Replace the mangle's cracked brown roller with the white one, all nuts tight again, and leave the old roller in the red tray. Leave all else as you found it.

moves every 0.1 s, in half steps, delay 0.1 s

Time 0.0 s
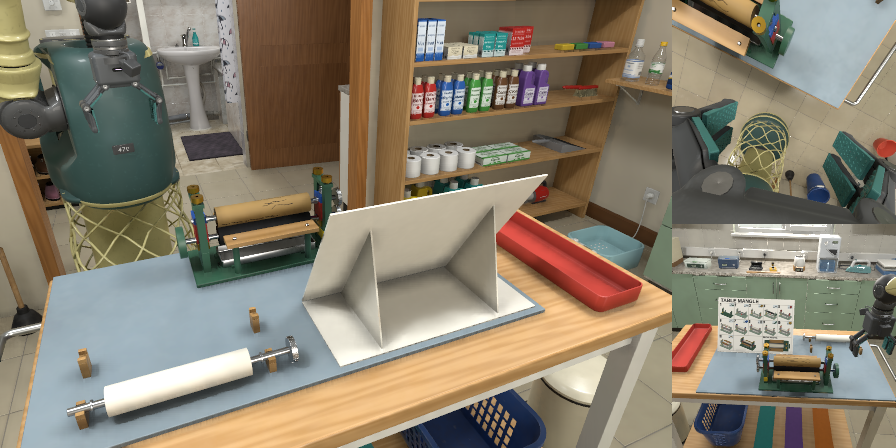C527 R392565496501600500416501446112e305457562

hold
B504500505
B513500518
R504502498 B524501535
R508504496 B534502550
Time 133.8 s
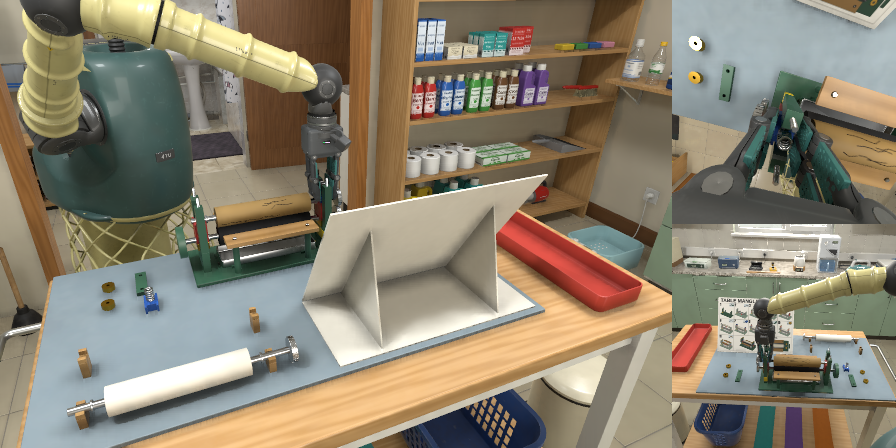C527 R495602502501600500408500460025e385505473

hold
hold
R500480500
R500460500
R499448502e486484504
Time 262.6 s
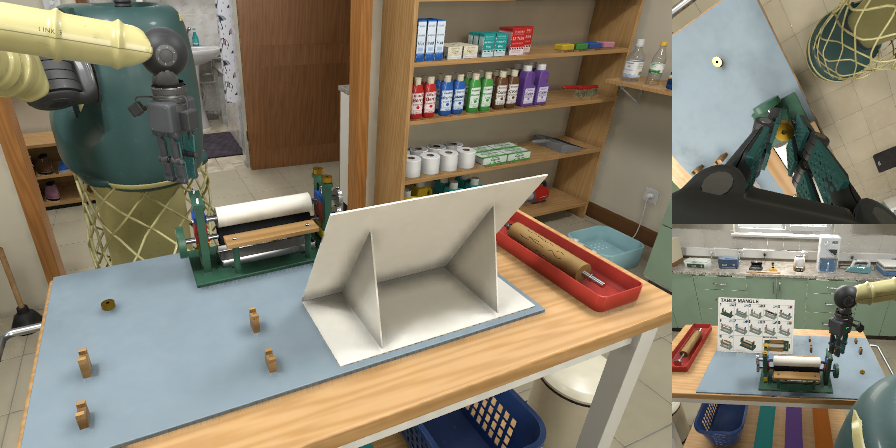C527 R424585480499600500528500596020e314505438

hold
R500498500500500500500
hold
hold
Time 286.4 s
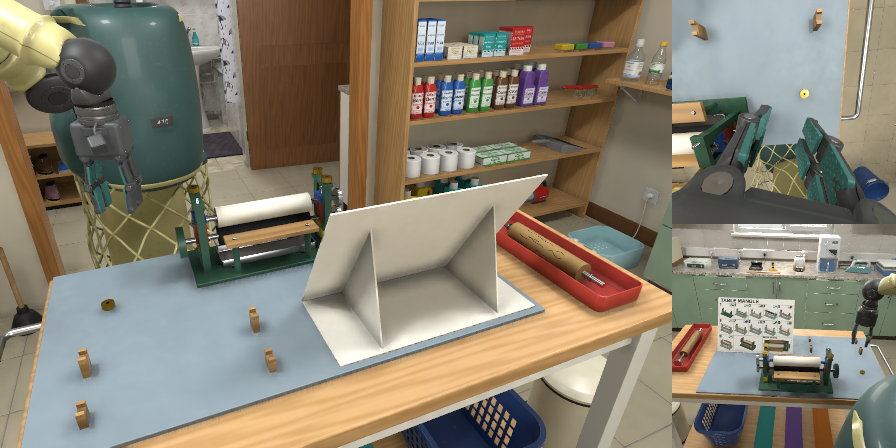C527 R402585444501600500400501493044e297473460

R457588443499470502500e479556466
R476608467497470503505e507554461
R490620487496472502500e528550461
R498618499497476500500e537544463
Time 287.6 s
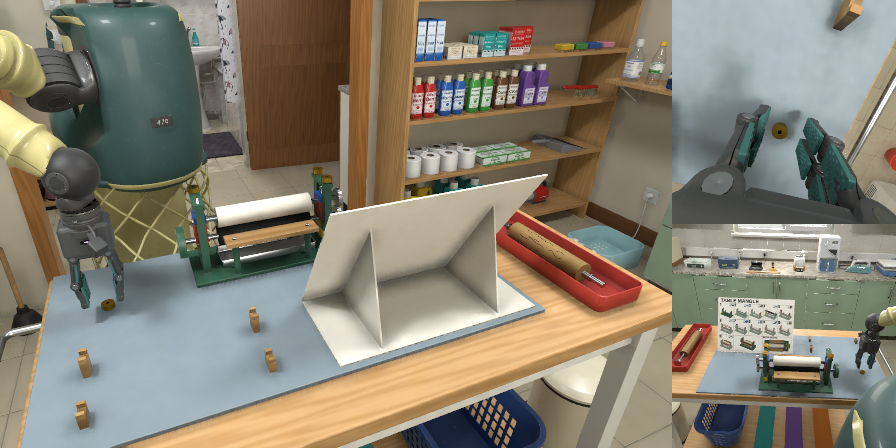C527 R394626433500600499408500460046e299495445

R502502504500500500495
R496516517
R492530528500500500492
R495536522e512512492
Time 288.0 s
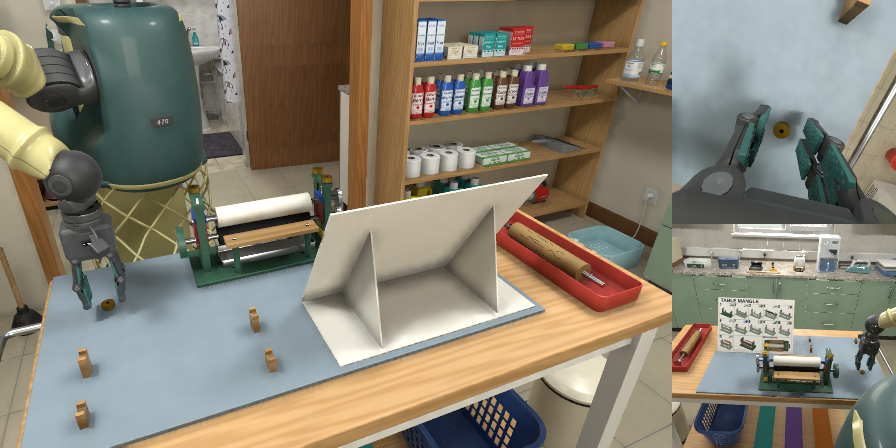C527 R393629436500600499408500460046e301495444

R498532509e511516491
R500520503
R500506500
hold
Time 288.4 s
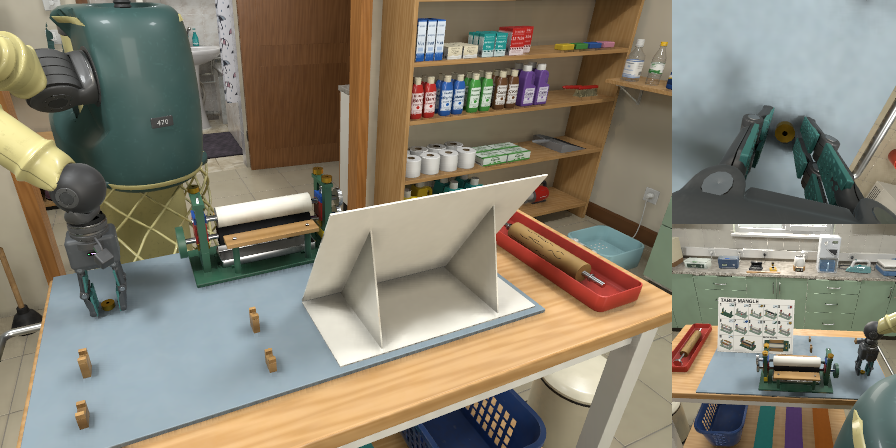C527 R393634437500600500408500460038e302497443

R499498502500500500474
hold
R500500500
hold
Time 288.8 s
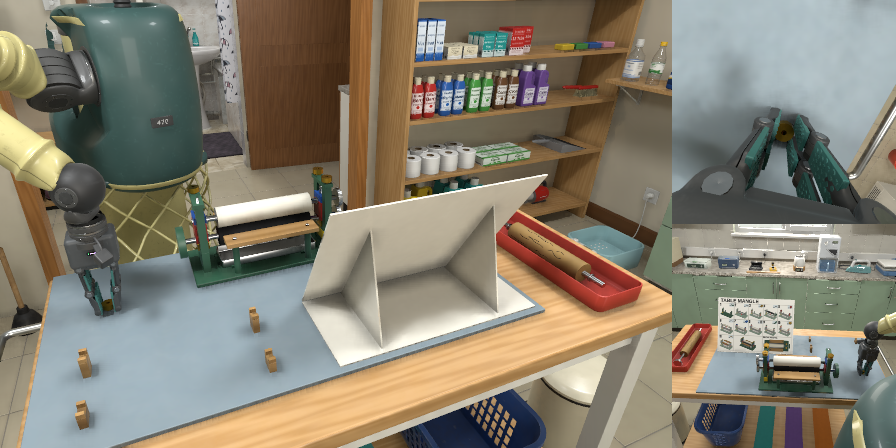C527 R393633437500600500408500460020e302497443

R502500501
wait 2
R500470500500482500500
R502440501500460500500e463486513
R502420501500436500500e450490516
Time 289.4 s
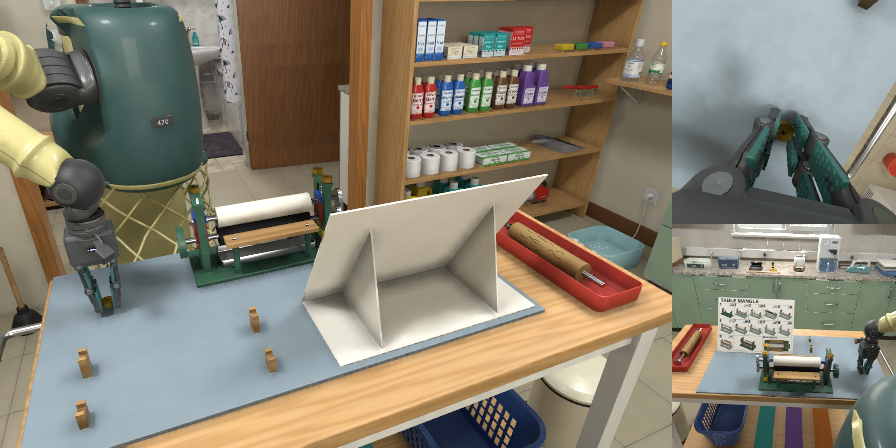C527 R393629437500600499412500452020e301496444

R500420503500416500500e449498514
R501418498500404500500e449500514
R501418498502402501500e453502513
R502418501502402501500e455516507
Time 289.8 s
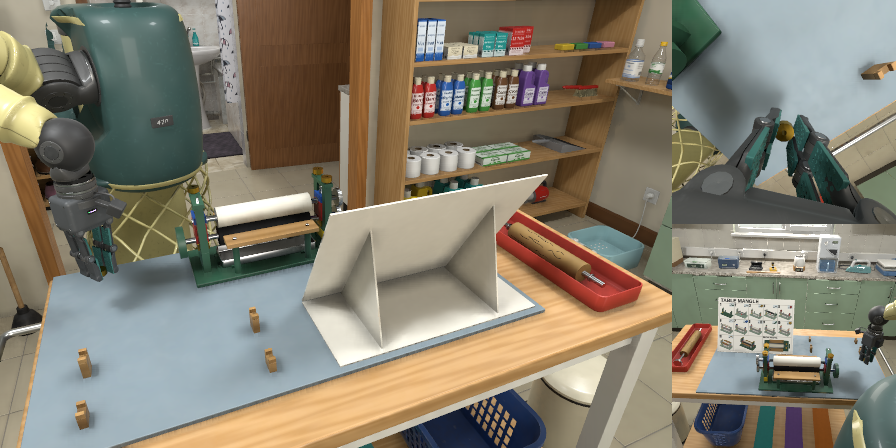C527 R393612437501600499458500409020e289495447

R504416501500400500500e455522504
R507420504500398500500e471514504
R514426509502394501500e486502504
R523436516502394501500e503500500
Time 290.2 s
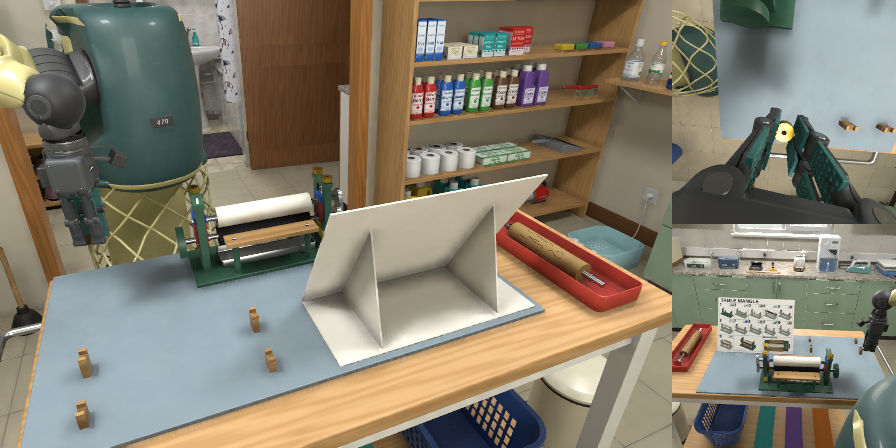C527 R394593438501600500541500409020e280498448

R532446527502394501500e514498496
R540460533500394500500e528498492
R549472538500392500500e539496488
R556482545500392500500e550496484
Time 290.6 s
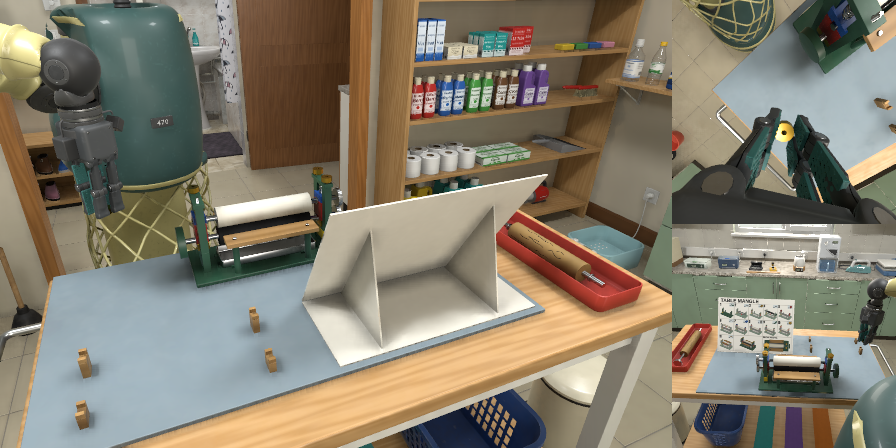C527 R402583445500600500594500465020e285497447

R566492553503392500500e562498482
R569498558503394500500e569500483
R570500559501394498500e572502482
R570500556501392498500e574506484
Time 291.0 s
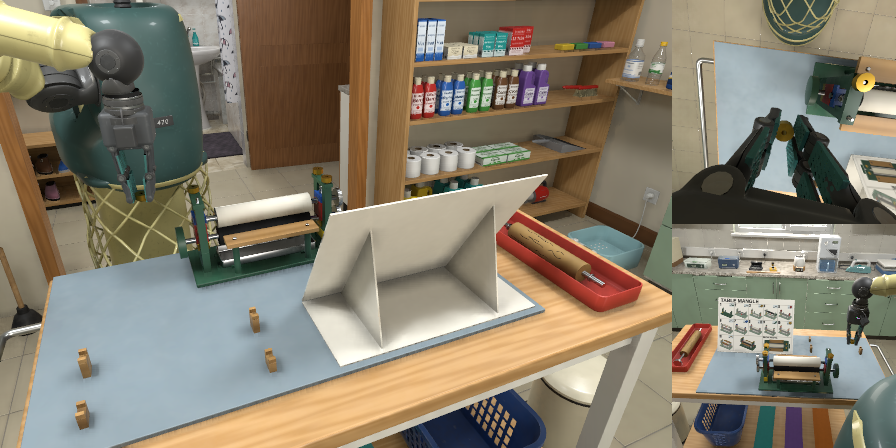C527 R416582457499600501591501542020e300496444

R570500556501392498500e575508485
R561508549501402498500e567514486
R546516539501420498500e553516487
R528518523501446498500e532516490
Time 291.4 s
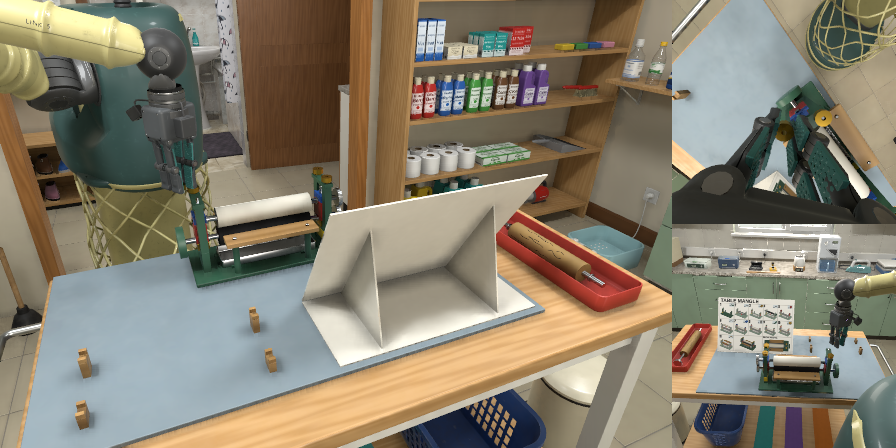C527 R428584467499600500541500591020e315499441

R511510509501476498500
R502502501500494500500
R500498500500500500500
hold
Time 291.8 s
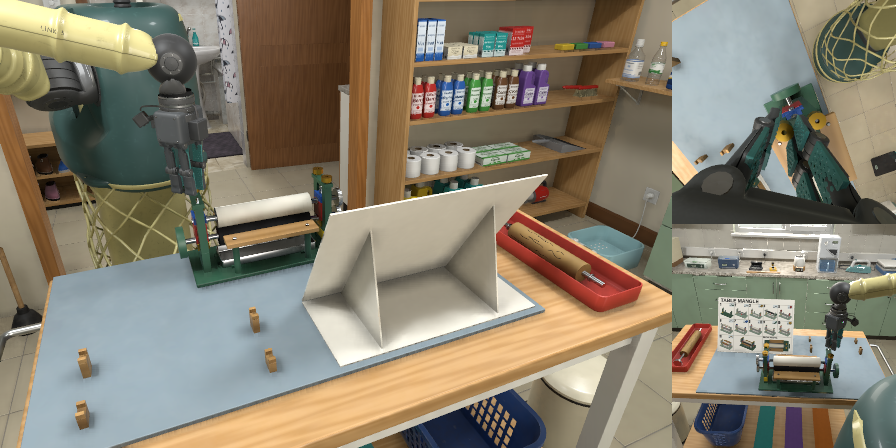C527 R430585469499600500530500595020e317500441

hold
hold
R499500502
hold
hold
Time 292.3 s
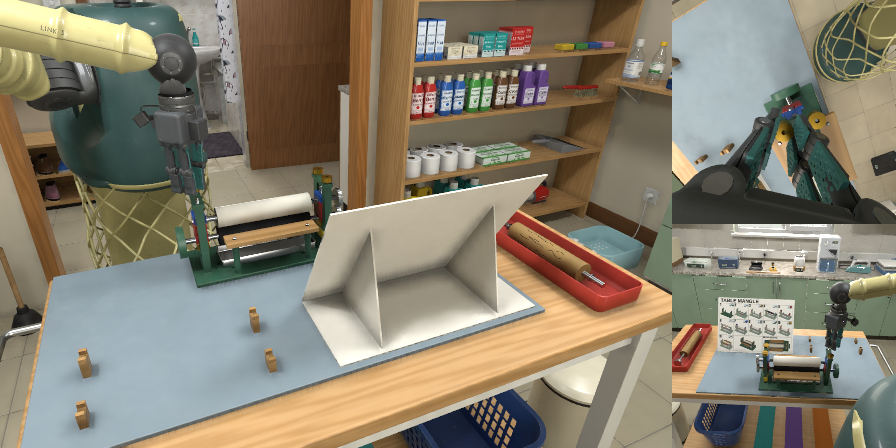C527 R430585469499600500530500595020e317500440

R507500498
R514502496
R515504497
R513504497
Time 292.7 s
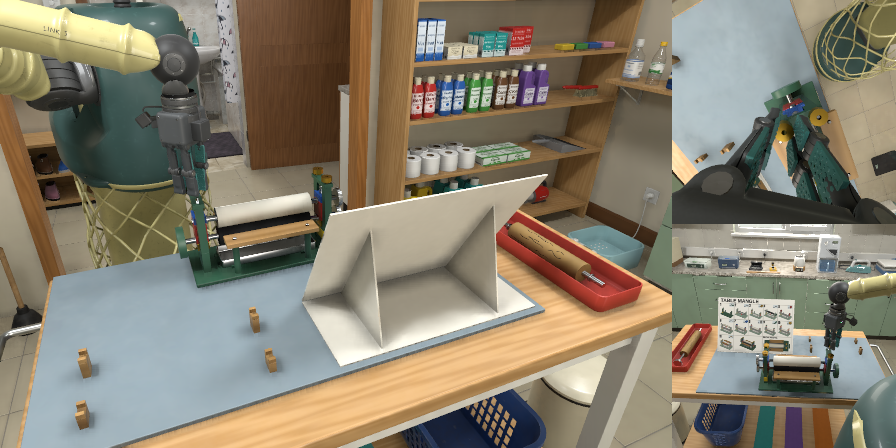C527 R432586468499600501531500595020e319500440

R507502498
R504504498
R503510500
R502514501
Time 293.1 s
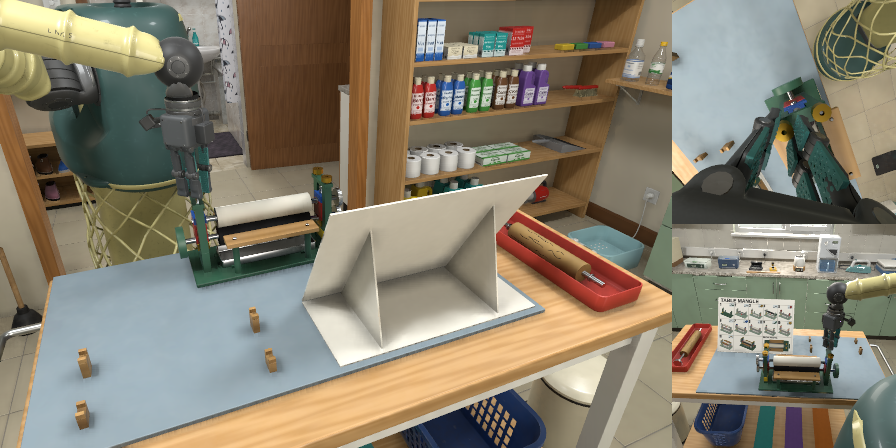C527 R433587467499600500531500595020e320500440

R502516501
R500520500
R500522500
hold
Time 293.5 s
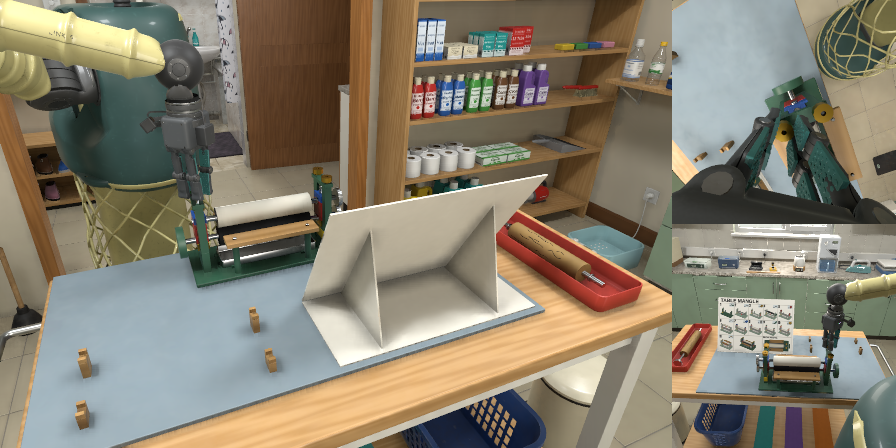C527 R433590467500600500530500595020e320501440

hold
R499504502500542500508e503494503
R499502502500586500500
R499502502500606500500e506472515
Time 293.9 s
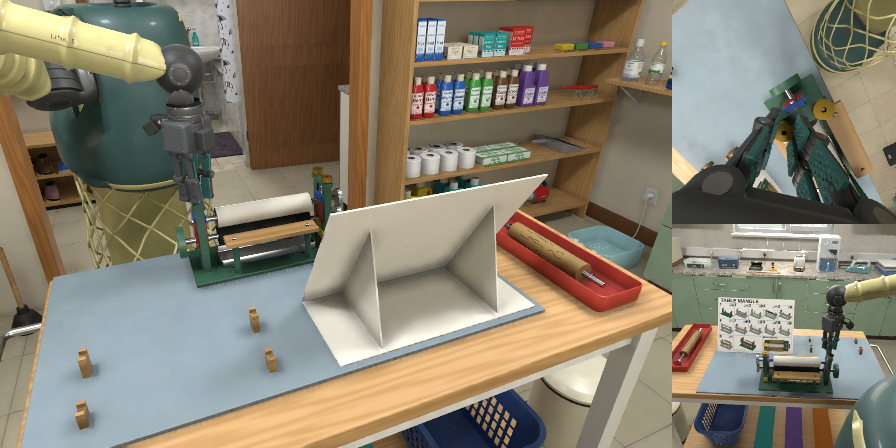C527 R433590467500600501557499582020e321499441

R499500502499610502500
R499500502499610502500e509466518
R499500502499610502500
R499500502500610500500e510462522
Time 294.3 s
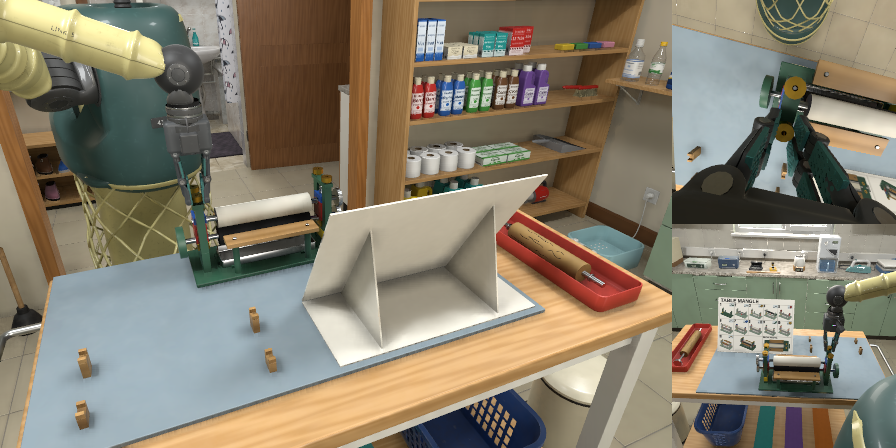C527 R433590467500600501597499524020e322493444

R499500502500610500500
R499500502499610502500e515458526
R499500502499608502500
R499500502499610502500e518452531
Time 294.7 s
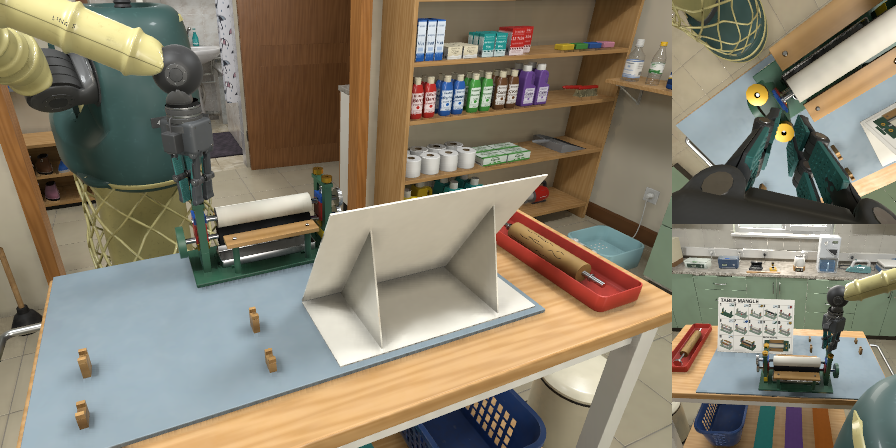C527 R433590467501600501584499446020e324485449

R499500502499610502500
R499500502499610502500e523448541
R499500502499610502500
R499500502499612502500e530446549
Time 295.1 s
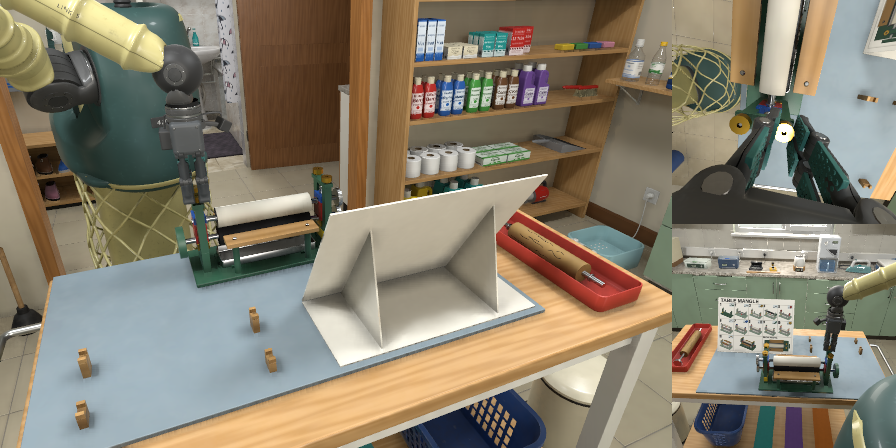C527 R433590468501600500508500400020e329472459

R496500502499616502500
R496500502499618502500
R496500502499620502500e547440568
R496500502499622502500
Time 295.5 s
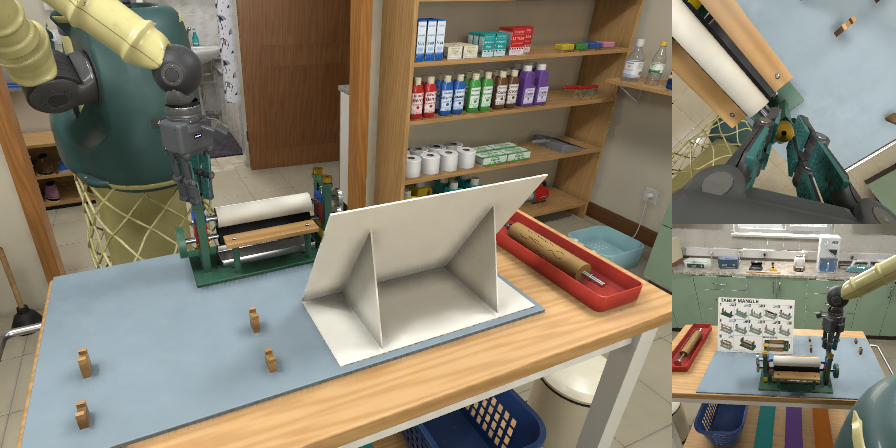C527 R433590468501600500429501430020e337459472

R496500502499622502500e558446577
R496500502499622502500
R496500502500620503500
R496500502499620504500e569462586
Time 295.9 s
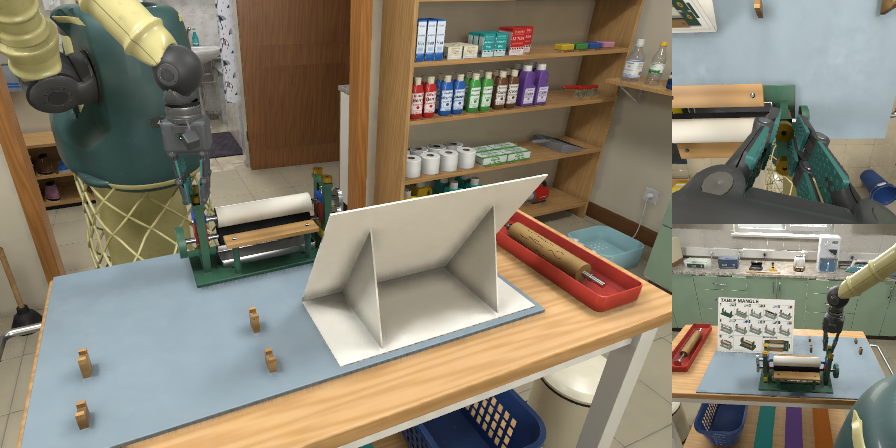C527 R433590468501600500400501501020e346451484

R496498502497620503500
R494498500497620503514
R494498500499592502513e556484568
R497498500499546502500
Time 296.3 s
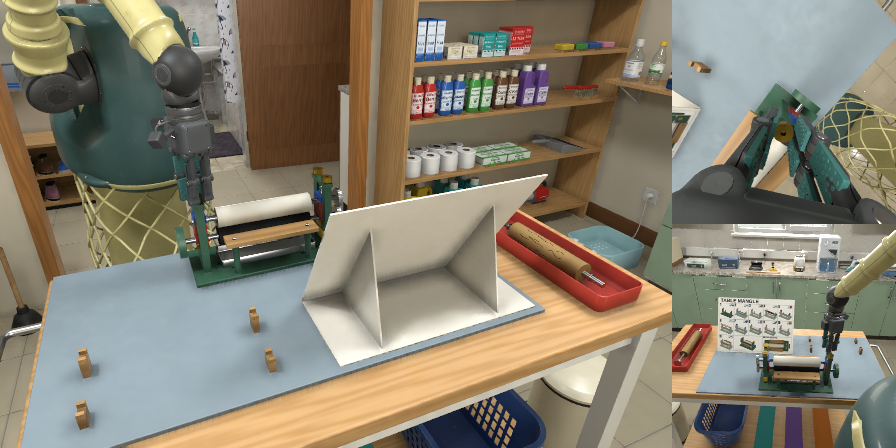C527 R433590468500600500441500581034e361443505

R498500499499484502500
R500502500499422502500e462512449
R502502501502388501500
R498500499502382501500
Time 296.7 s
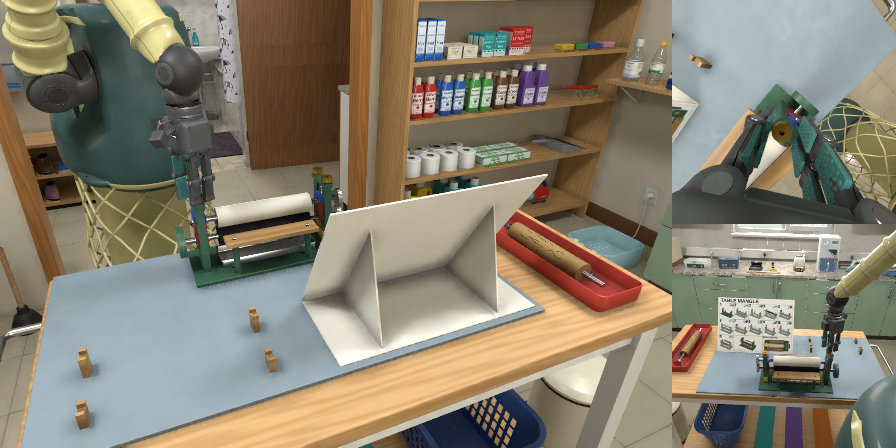C527 R433590468500600499419500559033e358444502

R500500500501380498500e434536413
R503500503501380498500
R502502501502380501500e439552414
R500502500502380501500
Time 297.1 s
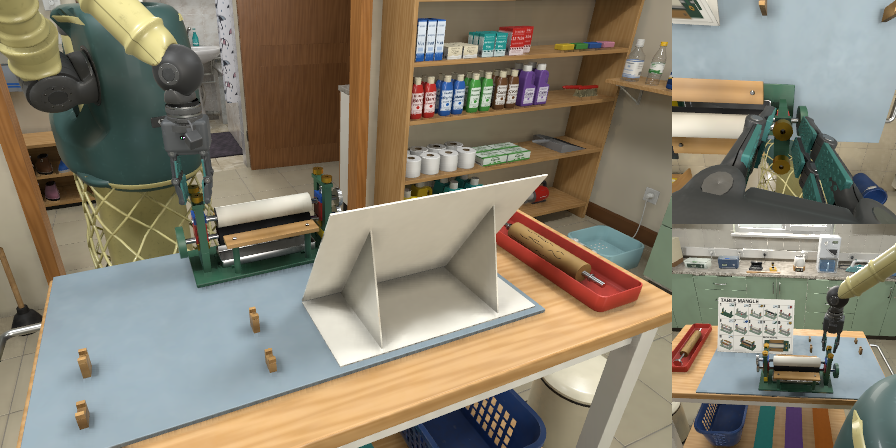C527 R433590468500600499407500462033e342454479

R500500500501380498500e445558422
R502500501501380498500
R502500501500382500500e458560436
R502500501500384500500
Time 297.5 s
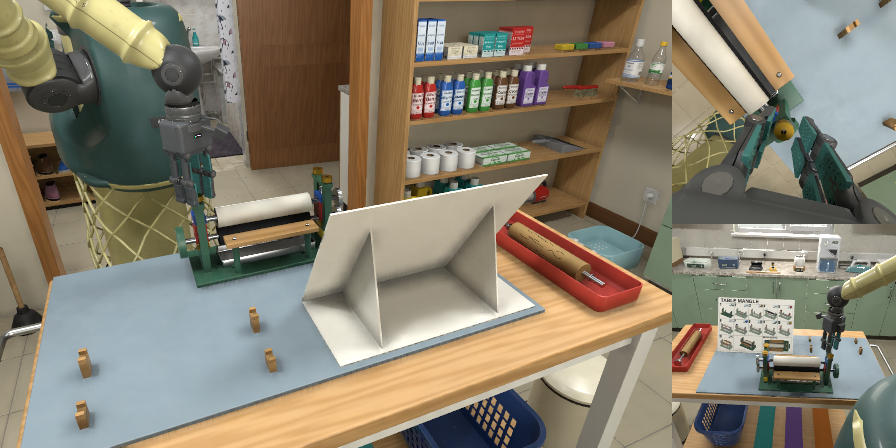C527 R433590468501600500471500404033e332466463

R500500500502386501500e466558448
R499500502502388501500
R502502501500392500500e478554458
R503502503501390498500
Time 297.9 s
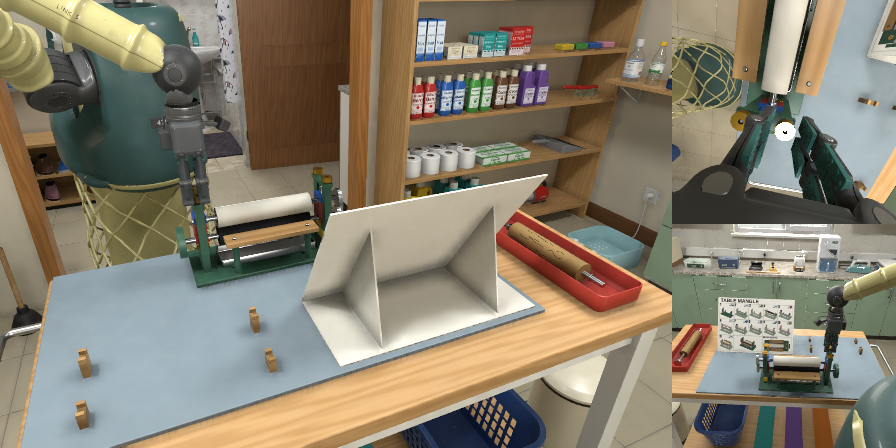C527 R433590468501600500543500410033e327475456

R502500501503390500500e481550466
R500500500500392500500
R500500500500392500500e488544471
R500500503500390500500
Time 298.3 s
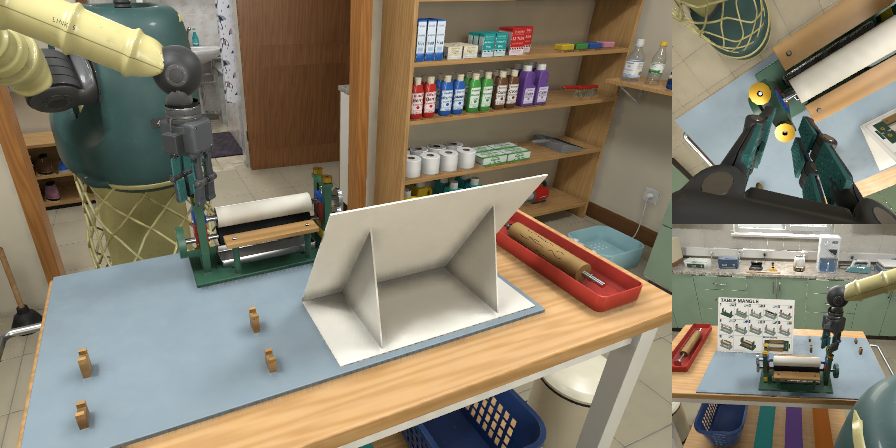C527 R433590468500600501598500479033e323488447

R502500501502392501500e491542477
R502500501502392501500
R502500501501390498500e490538481
R500500500501414498500
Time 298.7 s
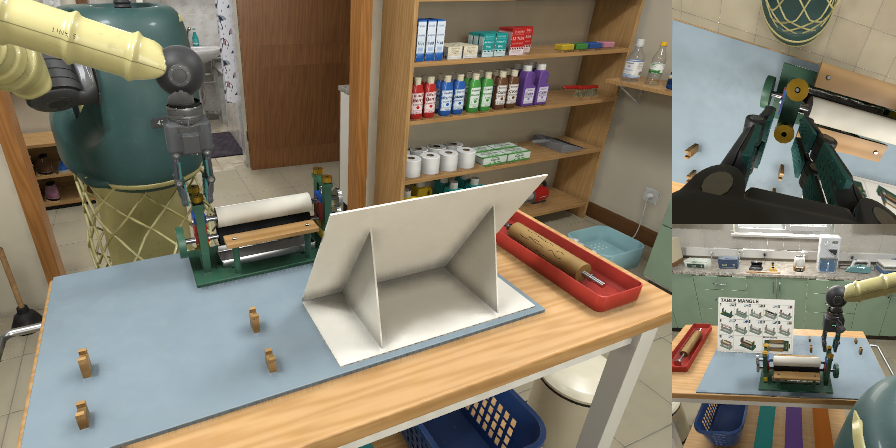C527 R433590468499600501588500548033e322494443

R499502502500458500500
hold
hold
hold
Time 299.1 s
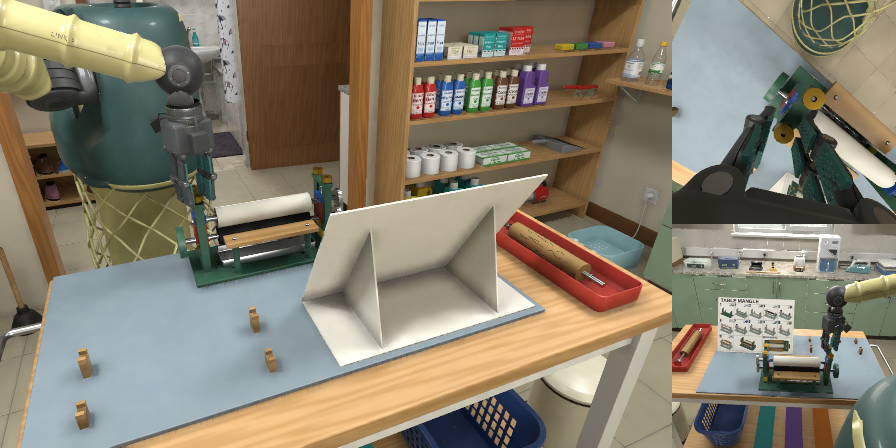C527 R433590468500600501571500571033e321498442

R500498500500498500485
R500500500500502500500
R502500501500538500500e502492504
R499500502500580500500
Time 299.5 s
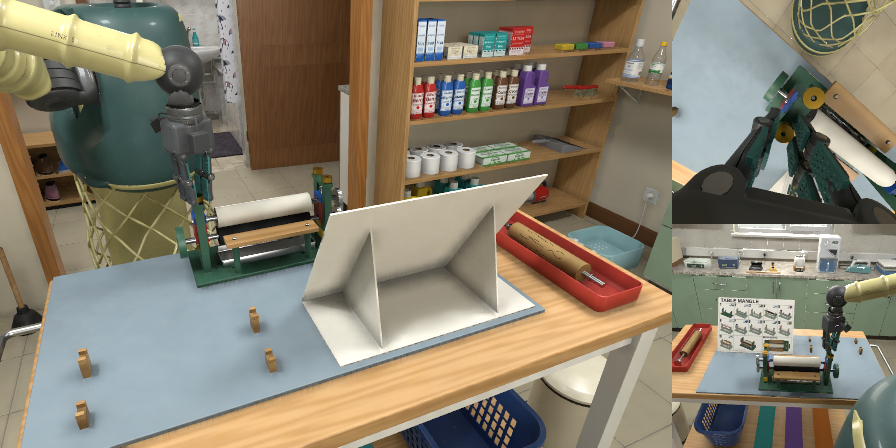C527 R433590468500600501577500563021e321497442

R499500502500604500500e507468516
R499500502499608502497e509466518
R499500502499610502500
R499500502499612502500e511458525
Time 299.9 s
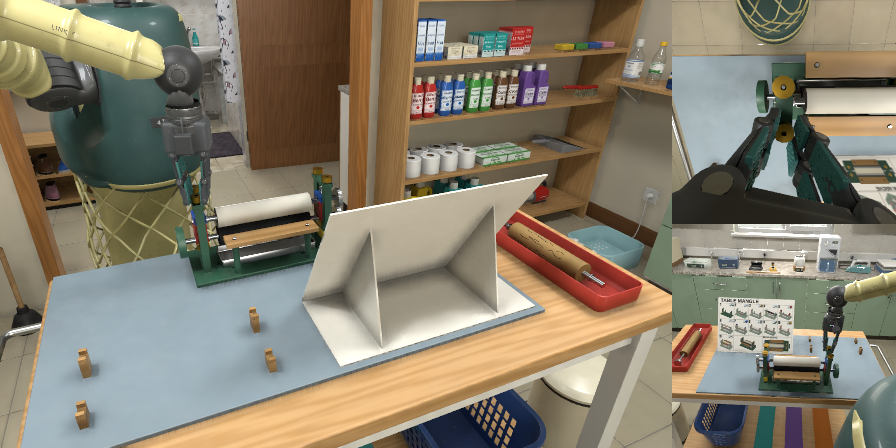C527 R433590468501600501600499490020e323489446

R499500502499610502500
R499500502500610500500e514456527
R499500502499610502500
R499500502499610502500e520452535
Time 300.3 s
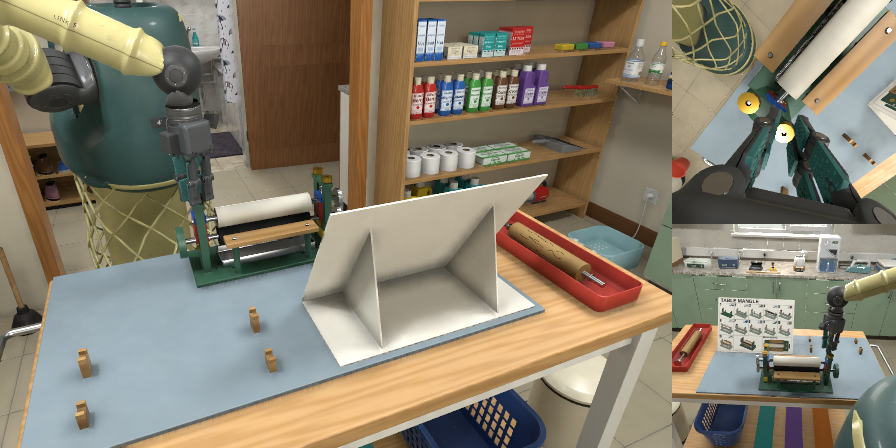C527 R433590468501600501560500420020e326480452

R499498502499608502500
R496498502500612500500e525448542
R496498502499614502500
R496498502499616502500e537442555
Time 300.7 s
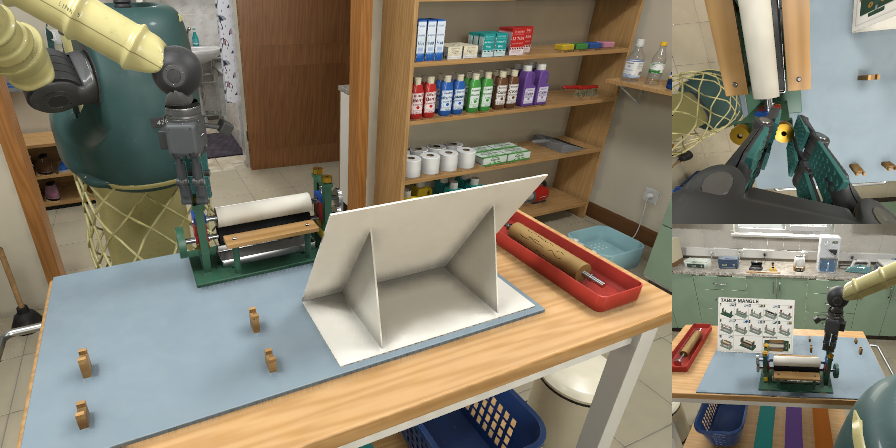C527 R433590468502600500483500401020e331469461

R496498502499620502500
R496498502499620502500e546442567
R496498502500620503500
R496498502500620503500e557446579
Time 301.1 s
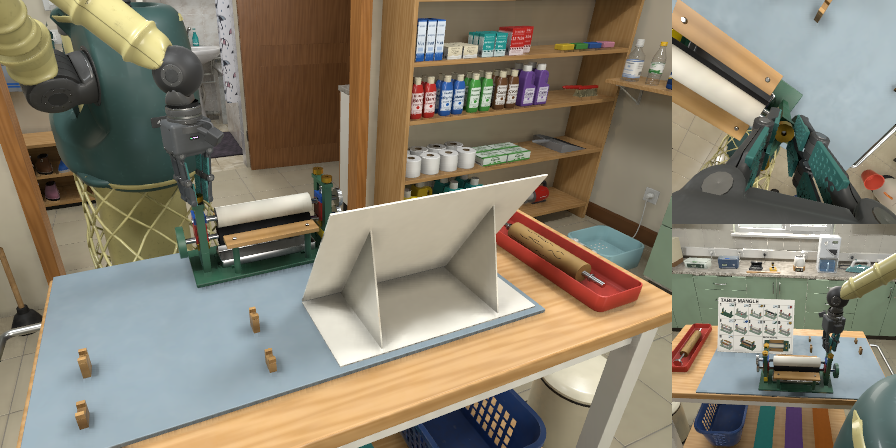C527 R433590468501600500419501442020e337460471

R496498502499622502500e561448586
R496498502497622503500
R496498502497622503500e567458588
R496498502497622503500
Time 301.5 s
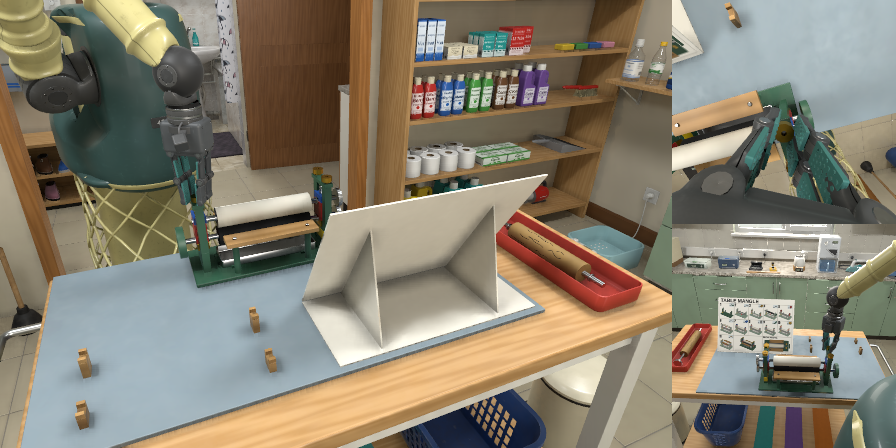C527 R434590468500600500407500538020e352447492

R494498500499618502513
R494498500499582502500e548484561
R497498500499536502500
R500500500499472502500
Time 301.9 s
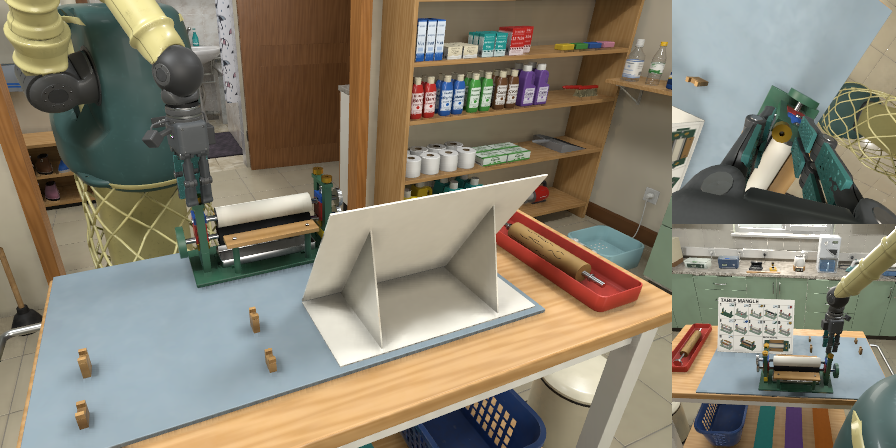C527 R433590468500600500445500584033e361444504

R501500498500414500500e457516443
R500500500502386501500
R498500499502380501500e436534415
R502500501500380500500
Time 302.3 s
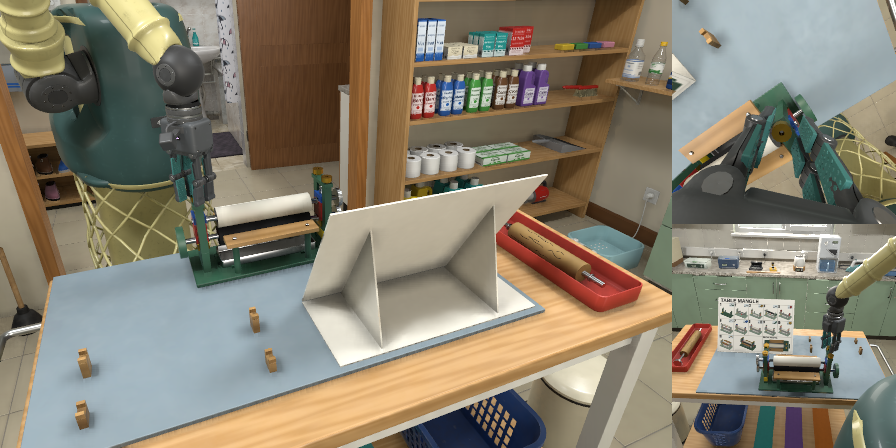C527 R433590468499600499403500524033e350448490

R502500501501380498500e436546415
R502500501501380498500e439552414
R500502500502380501500e443558418
R500502500502380501500
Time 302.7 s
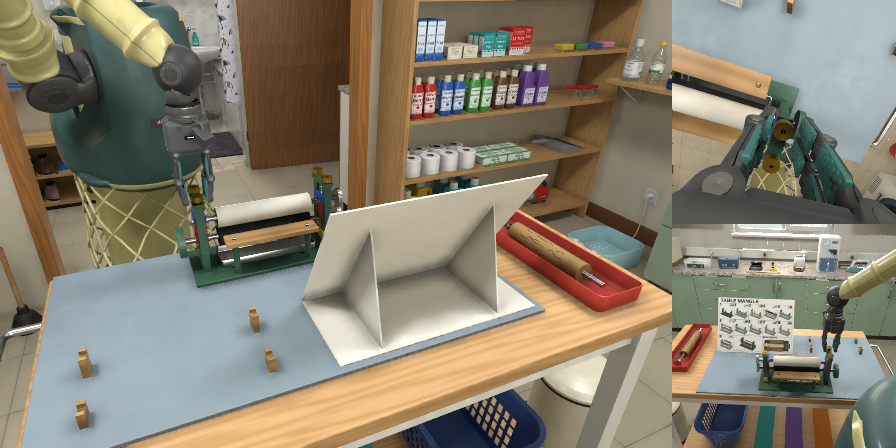C527 R433590468500600499420500439033e338459472

R502500501500380500500e454560433
R502500501501382498500
R500502503503384500500e465560445
R502502501502388501500
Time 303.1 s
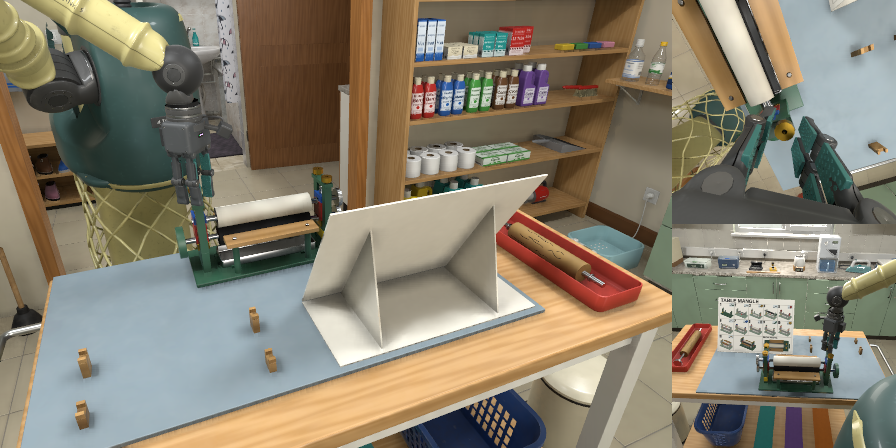C527 R433590468501600500496500400033e329471459

R502500501500390500500e474554457
R502498501501392498500
R500500500501390498500e478552464
R500502500500390500500
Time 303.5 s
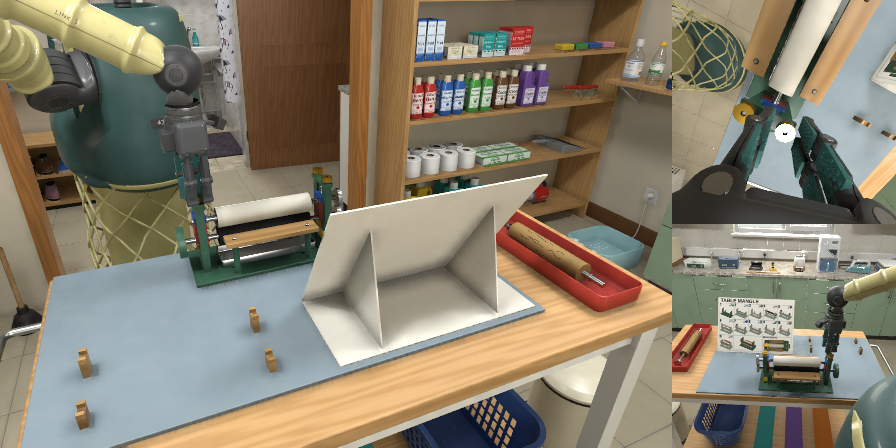C527 R433590468501600501571500429033e325482450

R502502501500392500500e488546471
R502500504502392501500
R500500500502390501500e489542475
R500500500500390500500
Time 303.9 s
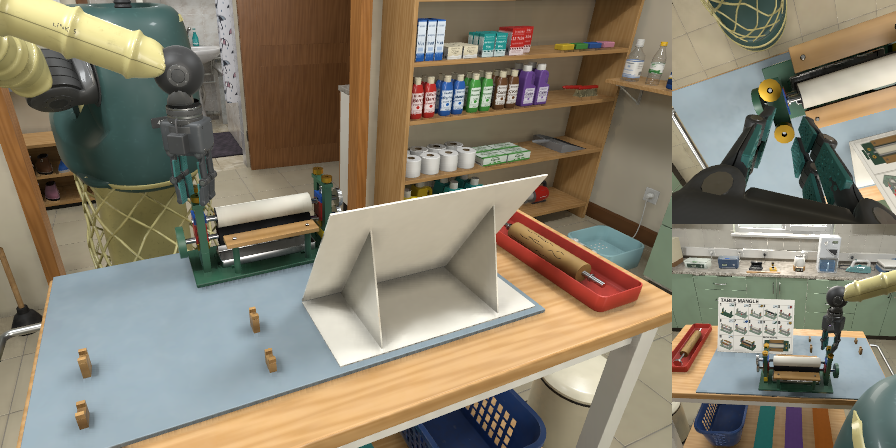C527 R433590468500600501600500493033e323489446

R500500500501394498500e491538479
R500500503500394500500
R502500501500422500500e496528486
R502500501500464500500
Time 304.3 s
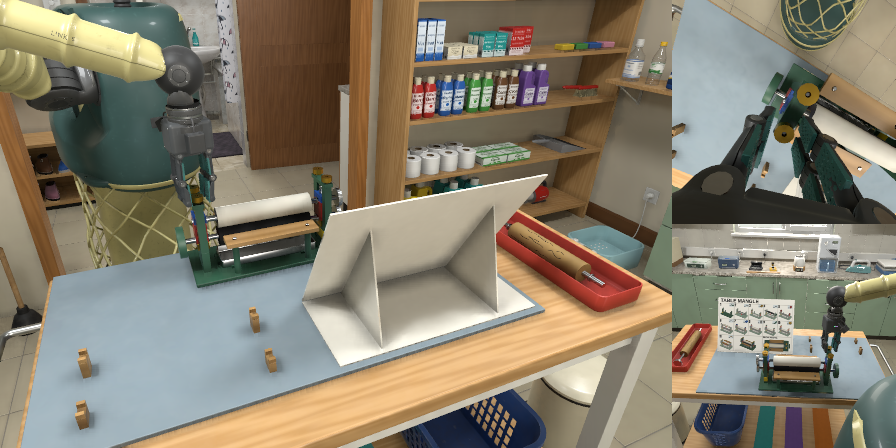C527 R433590468500600500576500565033e321497442

hold
hold
R500500500500500500485
R500500500500498500500
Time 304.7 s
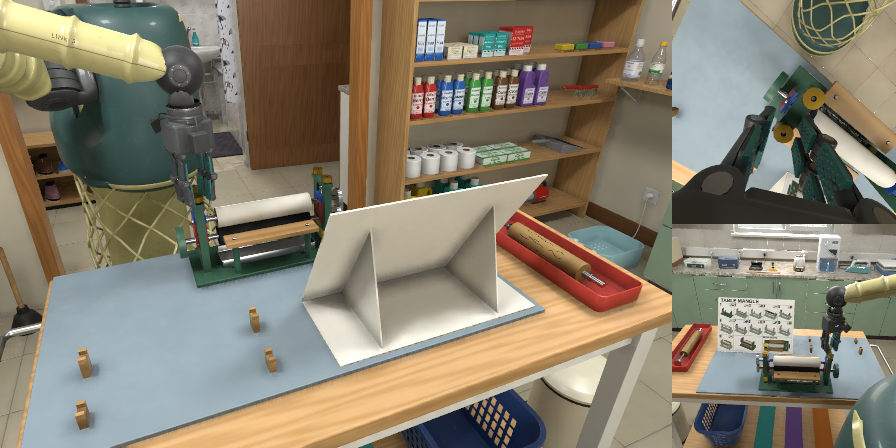C527 R433590468500600500571500571033e321499441

R500500500500502500500
R499500502500538500500
R499500502500580500500e505474512
R499500502500602500497
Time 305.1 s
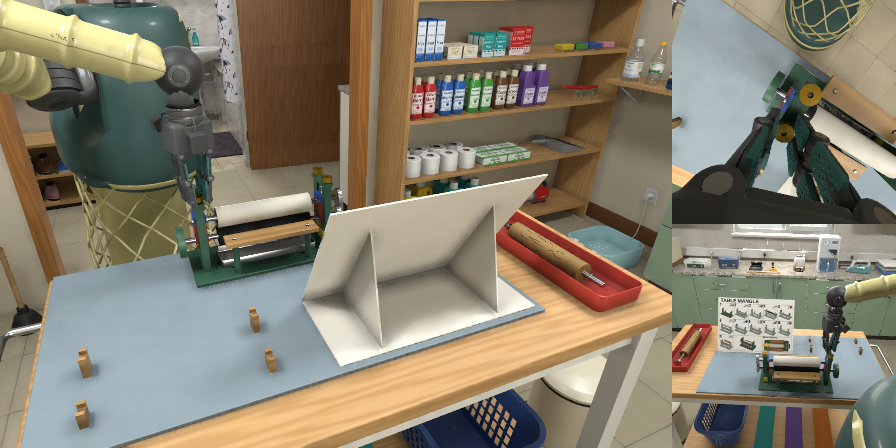C527 R433590467500600501587499549020e321496442

R499500502500610500500e507464519
R499498502499612502500
R499498502499612502500e512462523
R499500502499612502500
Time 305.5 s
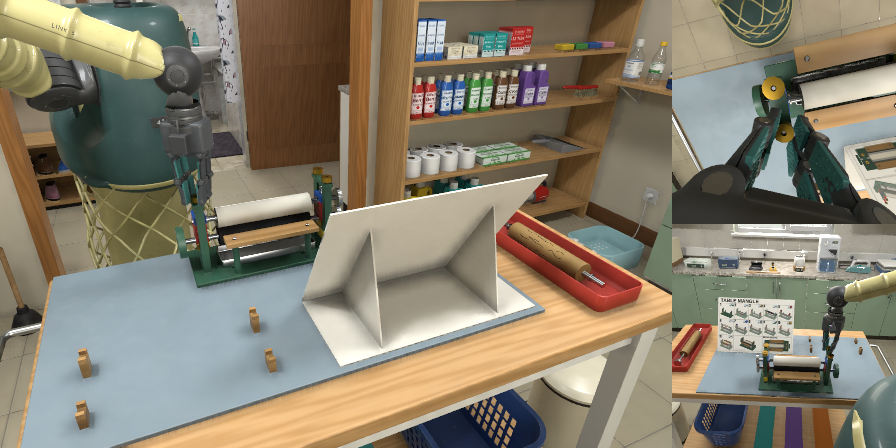C527 R433590468501600501598499480020e322490445

R499500502500610500500e514456527
R499500502500610500500
R499500502499610502500e519452534
R499498502499610502500
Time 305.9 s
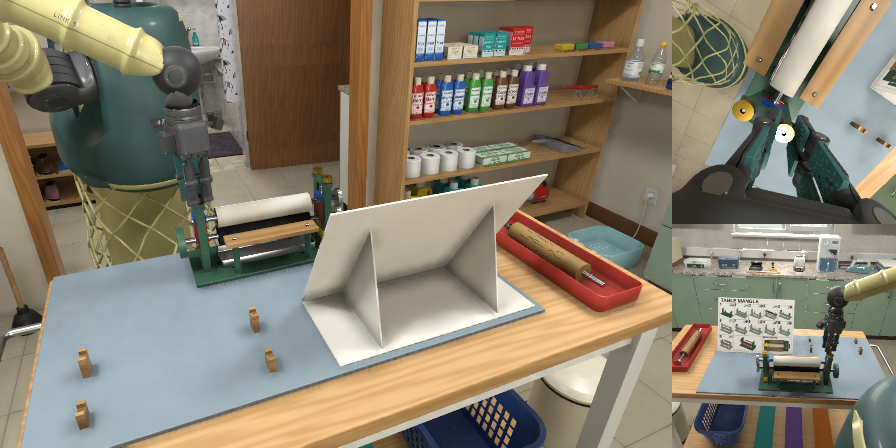C527 R433590468502600501552500415020e325481451

R499498502499612502500e525448542
R496498502499614502500
R496498502499616502500
R496498502499618502500e539440559
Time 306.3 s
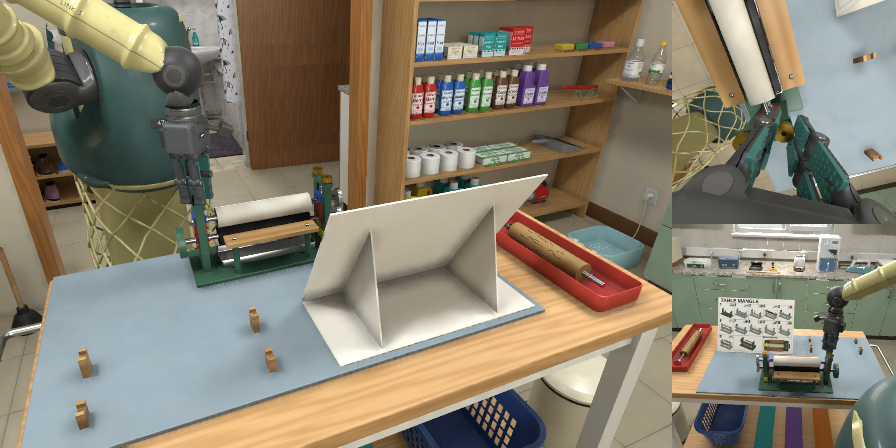C527 R433590468501600500462500408020e332467463

R496498502499620502500
R496498502499620502500e550442571
R496498502499620502500
R496498502499622502500e558448580
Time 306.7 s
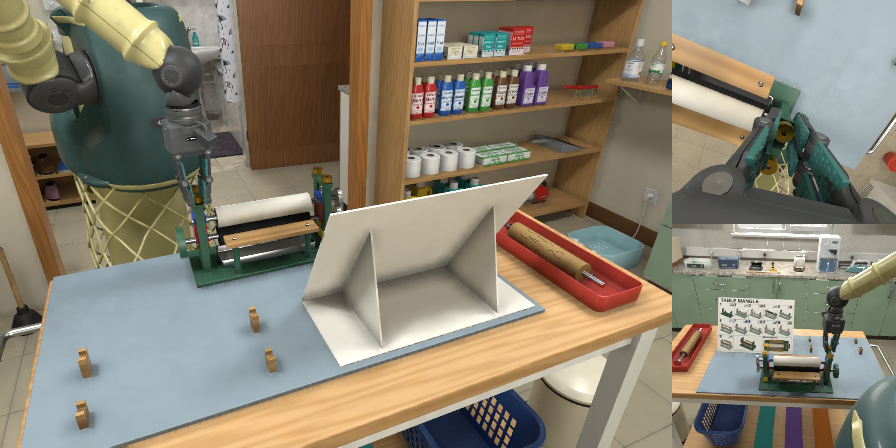C527 R433590468501600499404501472020e342455478

R496498502500622503500
R496498502500616503513
R496498502497582503500e548470564
R497498500497536503500
